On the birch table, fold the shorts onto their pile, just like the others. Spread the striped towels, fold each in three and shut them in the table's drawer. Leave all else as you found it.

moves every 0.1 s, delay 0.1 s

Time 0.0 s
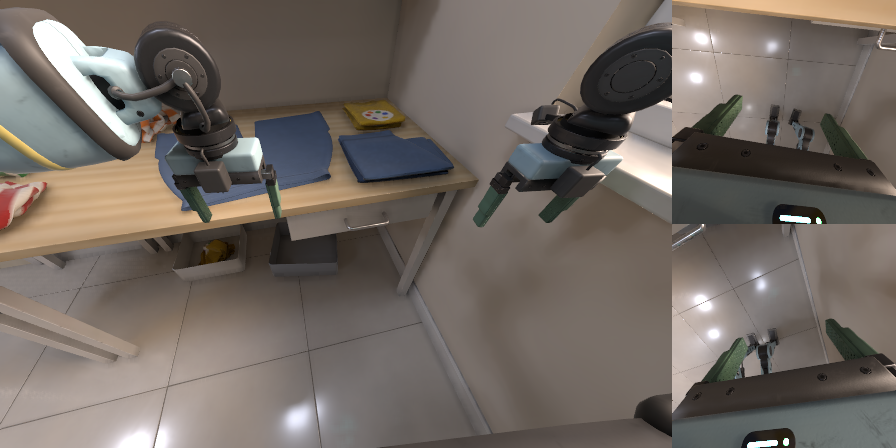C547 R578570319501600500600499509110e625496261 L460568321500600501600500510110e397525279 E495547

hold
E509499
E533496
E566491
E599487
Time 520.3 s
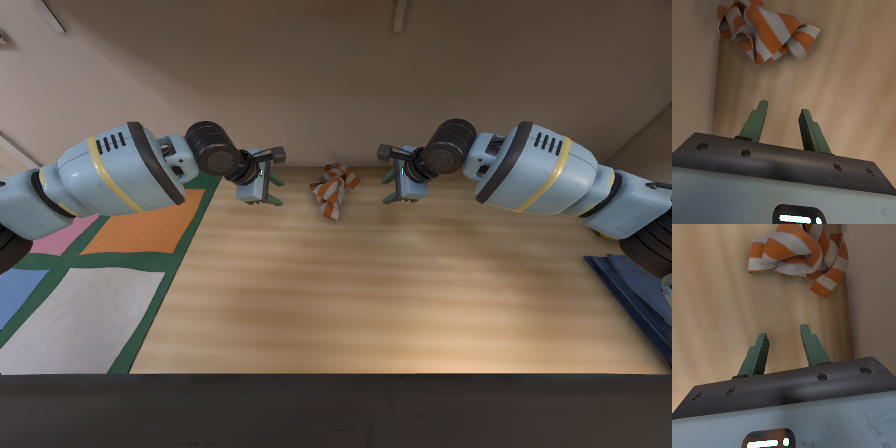C551 R534604361470587540499458591044e610554289 L464603361530586540500542409044e390552287 E500552

R498500502 L501500502
R500500500
hold
hold
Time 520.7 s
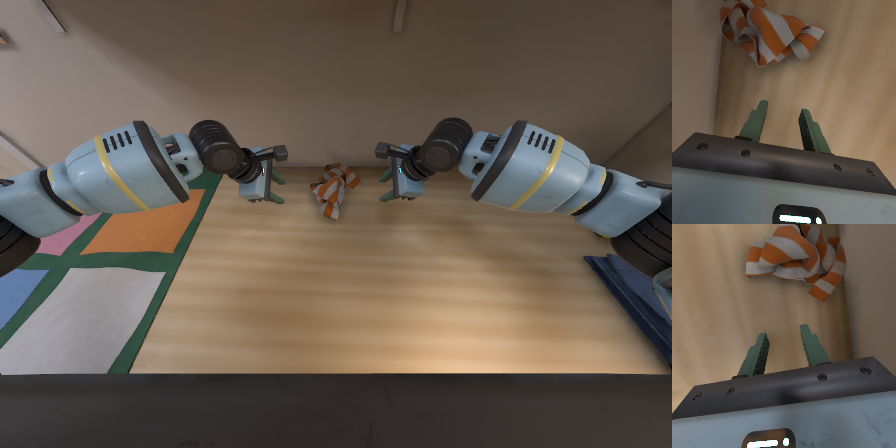C551 R533604362469586540499458591044e609555290 L465603362530586541500543409044e392552288 E500552

hold
R502498496500500501500 L502500500498496499500
R505497492500499502500 L504500500497493497500
R508496489500498504500 L507499501496490497500
R508495486499498505500 L508500501495487497500
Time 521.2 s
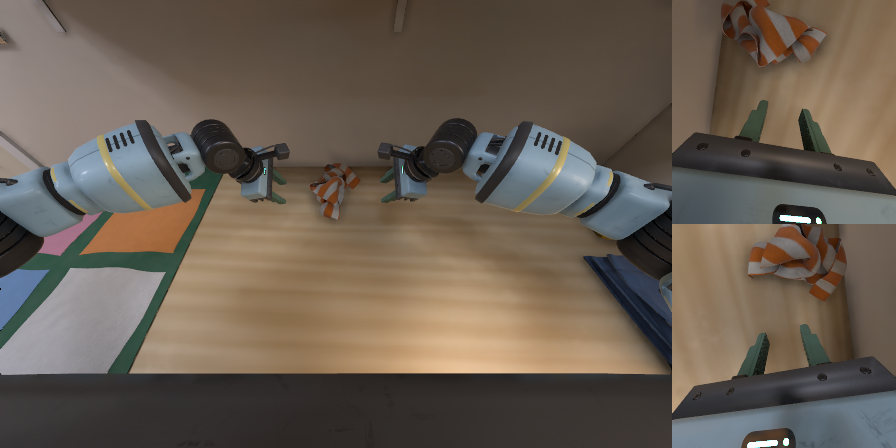C551 R534604361467586540499458591044e611555289 L465603362530587540506540409044e392553288 E500552

R508494485499498506500 L510499501495486496500
R508493485499497506500 L510500501495486496500
R508493486499497505500 L510500501495487496500
R508494486498498505500 L510500501495487496500
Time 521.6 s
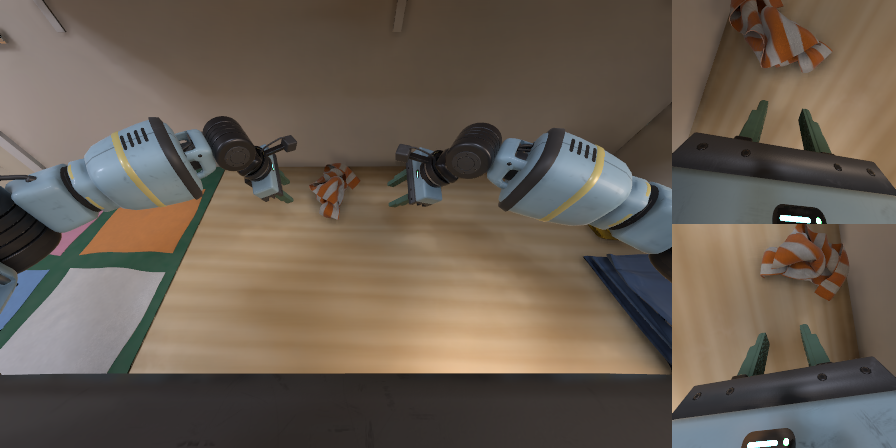C551 R538601354459583537500459591044e618556283 L469603362527588539527532409044e397553291 E500552

R507494485499498506500 L510500501495486496500e510497506
R507493485499497506500 L511500500495486496500
R507494485499497506500 L511500501495487497500
R506493485499498506500 L512500501495487497500
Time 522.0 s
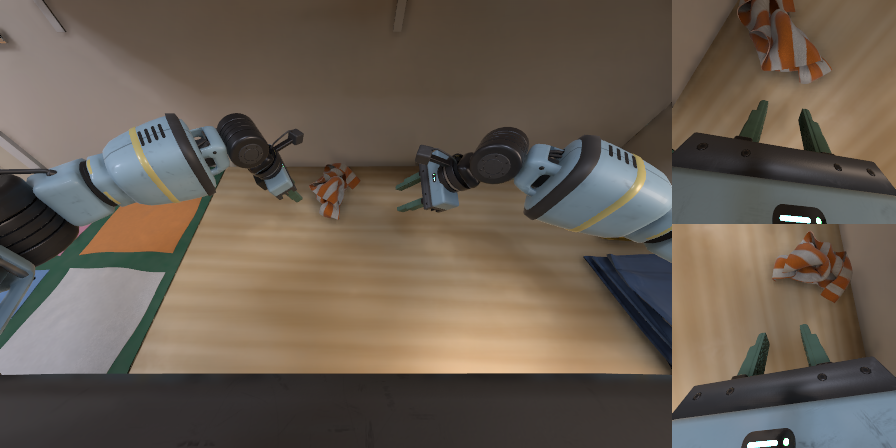C551 R542597347449579534500461592044e626556275 L475603363524590537550522416044e403553294 E500552

R506494485499498505500 L512500501495486496500
R505493486499497505497e511496487 L511501501495486496497
R505493485499497506500 L512501501495487496500
R505493485499498506496 L512502501495487496500
